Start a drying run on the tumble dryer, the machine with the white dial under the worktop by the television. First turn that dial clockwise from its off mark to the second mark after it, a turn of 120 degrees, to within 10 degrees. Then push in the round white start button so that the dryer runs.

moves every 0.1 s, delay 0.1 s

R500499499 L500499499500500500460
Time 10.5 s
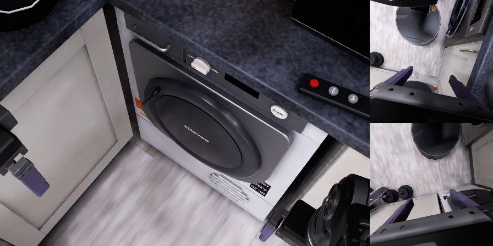C563 R547670277500600500420500560110e516566207 L433660311500600500420500560110e382554255

L504501502501498498460
L509505508501495496460
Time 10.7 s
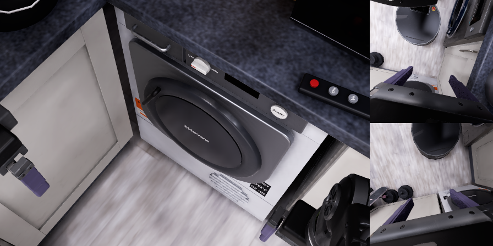C563 R547670277500600500420500560110e516566207 L434660311501600501419501559109e382554255

L516509514502492493460
L523512520503489490460
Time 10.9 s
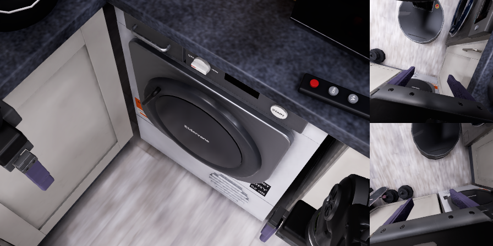C563 R547670277500600500420500560110e516566207 L436661313504600501417503555095e382555257

L526514523504487488460
L527514523504486487465
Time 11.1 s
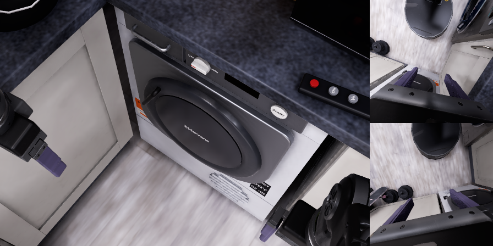C563 R547670277500600500420500560110e516566207 L443665320514599505411510545073e383557263

L527513523505487487500
L526513523505487486500
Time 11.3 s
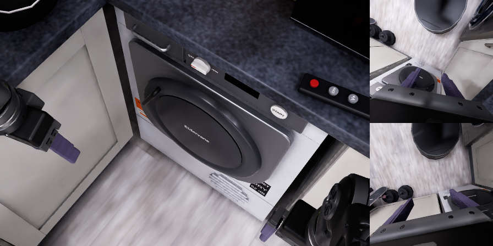C563 R547670277500600500420500560110e516566207 L448668323521598508409516538059e383557265

L525513523505488486500
L524513522505488486500
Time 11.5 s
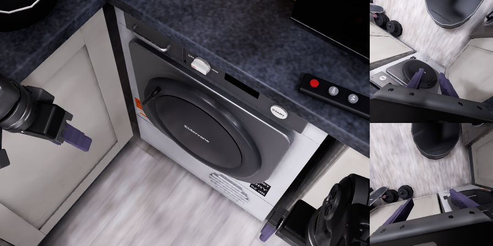C563 R547670277500600500420500560110e516566207 L455672330531594515408526529047e384560271

L525513522506488486500
L524513522506488486500
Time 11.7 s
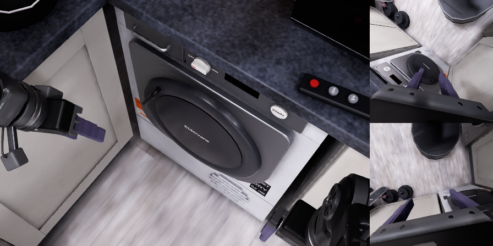C563 R547670277500600500420500560110e516566207 L461675335539589522409535521047e385562275

L523512521505488485500
L523512521505489485500
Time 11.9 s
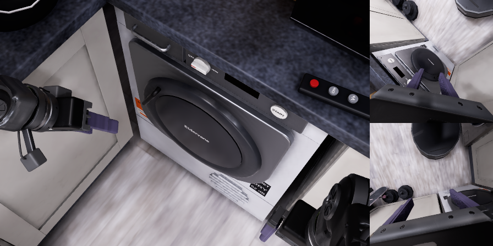C563 R547670277500600500420500560110e516566207 L466678340546584528411544514047e386564280

L523512521506489485500
L523512521506489485500
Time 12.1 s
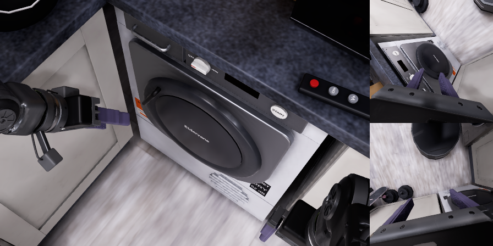C563 R547670277500600500420500560110e516566207 L470680344551579533415551510047e388566282

L521511521505490485500
L520511522505490485500
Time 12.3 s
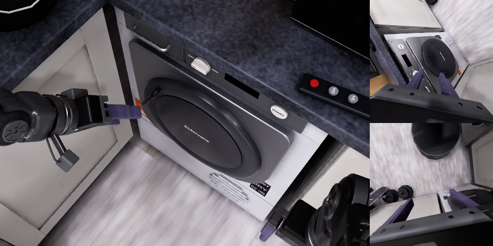C563 R547670277500600500420500560110e516566207 L475683348557572541420560505047e393568286

L520511522505489484500
L520511520505490484500e519527525
